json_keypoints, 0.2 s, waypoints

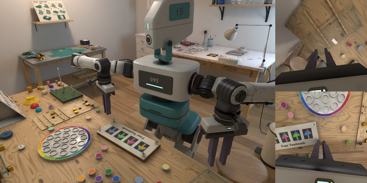R 315 -188 89, 0 -1 -100, -35 -94 1, 13. L 377 394 127, 0 0 -100, 70 -72 0, 30. Base. Camera 907 479 617, -71 -55 -43, -60 80 -3
{"right": {"points": [314.7, -187.2, 209.4, 320.8, -172.4, 89.3, 309.2, -203.8, 89.5]}, "left": {"points": [377.2, 394.2, 247.2, 394.3, 375.9, 127.2, 359.5, 411.6, 127.2]}, "base": [0.0, 0.0, 0.000]}

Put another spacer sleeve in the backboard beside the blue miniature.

{"right": {"points": [303.8, -165.8, 199.1, 308.6, -152.8, 79.1, 299.0, -178.6, 79.1]}, "left": {"points": [377.2, 394.3, 247.2, 394.4, 375.8, 127.3, 359.5, 411.5, 127.1]}}
